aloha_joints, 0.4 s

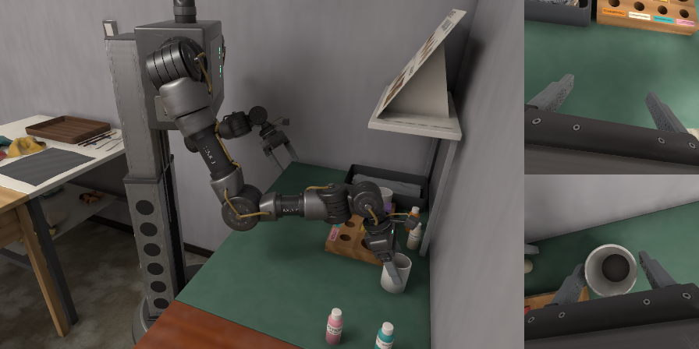R joints 21 9 5 84 4 -77 12, 633 -407 62, 46 -19 -87, -38 -92 -1, 80. L joints -13 2 -35 136 40 -81 -41, 374 87 123, 55 -35 -75, -53 -85 0, 110. Torso joints 798. Base. Camera 287 -1082 668, -1 89 -45, 100 1 1
[-0.224, 0.042, -0.619, 2.373, 0.698, -1.408, -0.712, 1.00, 0.368, 0.164, 0.093, 1.468, 0.063, -1.343, 0.213, 0.73, 0.798, 0.000, 0.000, 0.000]

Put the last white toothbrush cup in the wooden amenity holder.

[-0.224, 0.042, -0.619, 2.372, 0.698, -1.409, -0.712, 1.00, 0.370, 0.164, 0.093, 1.465, 0.062, -1.343, 0.212, 0.65, 0.798, 0.000, 0.000, 0.000]
